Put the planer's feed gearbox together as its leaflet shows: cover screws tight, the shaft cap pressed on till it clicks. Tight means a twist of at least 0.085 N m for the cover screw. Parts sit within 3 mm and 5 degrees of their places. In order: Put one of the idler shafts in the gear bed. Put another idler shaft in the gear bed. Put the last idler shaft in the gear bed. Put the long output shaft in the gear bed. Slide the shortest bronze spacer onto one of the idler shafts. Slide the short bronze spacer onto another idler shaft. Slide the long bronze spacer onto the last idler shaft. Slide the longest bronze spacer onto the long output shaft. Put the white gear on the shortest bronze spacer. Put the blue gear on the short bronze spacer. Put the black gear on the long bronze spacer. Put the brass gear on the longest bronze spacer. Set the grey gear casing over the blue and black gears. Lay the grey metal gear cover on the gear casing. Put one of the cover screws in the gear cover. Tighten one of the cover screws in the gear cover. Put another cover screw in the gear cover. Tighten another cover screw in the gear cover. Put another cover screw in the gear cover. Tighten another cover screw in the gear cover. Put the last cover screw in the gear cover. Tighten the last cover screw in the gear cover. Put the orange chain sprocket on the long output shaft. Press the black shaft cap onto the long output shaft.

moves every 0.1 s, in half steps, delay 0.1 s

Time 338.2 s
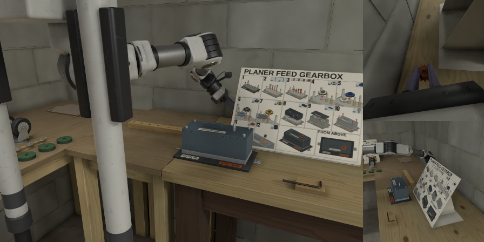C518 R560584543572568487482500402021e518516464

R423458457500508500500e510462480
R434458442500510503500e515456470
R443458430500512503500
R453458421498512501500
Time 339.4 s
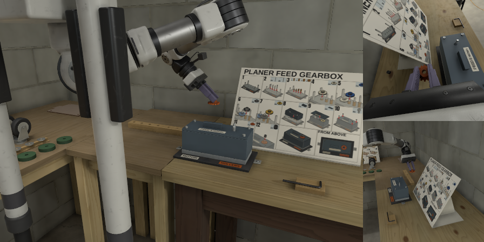C518 R532562496569568476466501406021e530494433

R539502406e507476407
R542510414
R542516425
R533516450
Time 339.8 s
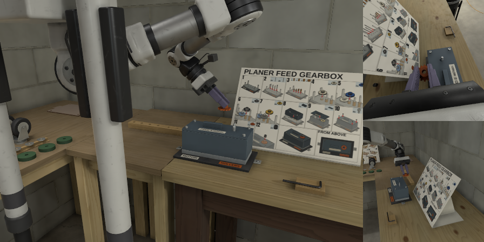C518 R540562476569568475466501406021e532489412

R522514472
R511510487
hold
hold
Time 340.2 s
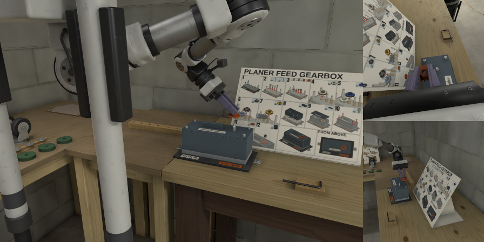C518 R546565469569568475466501406021e532490404

R500500500
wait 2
R499500491
R498502480
R496504466
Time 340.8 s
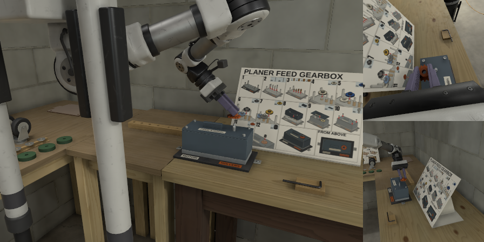C518 R545565467569568475466500406021e532490403

R495506459
R497512468
R497516482498502501500
R498516494e503502500
